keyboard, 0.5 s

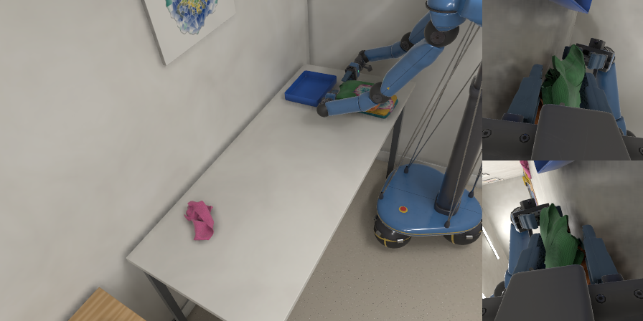R 416 1221 1868, -64 28 -71, 19 96 21, 46. L 337 1222 1751, 42 27 87, 12 -96 24, 46. Base. Camera 2086, -11 68 73, 99 16 0

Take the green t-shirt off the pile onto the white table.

R> d6 r2 s5 L> d5 r1 s2
